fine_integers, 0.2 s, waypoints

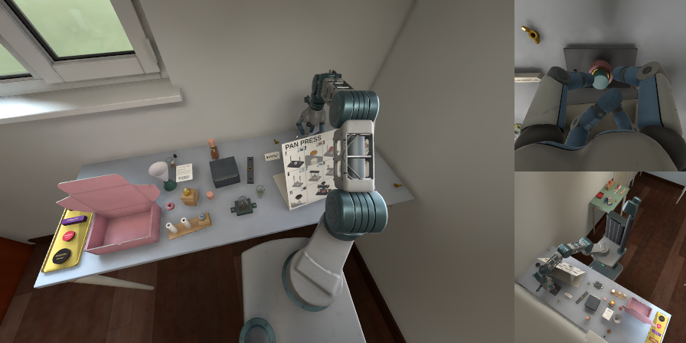R 678 -167 905, 0 -1 -100, -61 -79 1, 34, tips 0 -26 157, 39 0 158, 0 26 158, 23 0 117. Base. Head -6 54. Camera 12 156 1555, 58 -6 -81, -10 -100 0
67822,-16693,90507,29684,-10084,2,3365,0,-2625,15730,3885,0,15767,0,2640,15780,2340,0,11674,0,0,0,-982,9501

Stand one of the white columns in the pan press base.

67821,-16693,90506,29684,-10084,2,3308,0,-2617,15733,3898,0,15761,0,2582,15783,2440,0,10674,-20,0,-2,-982,9499
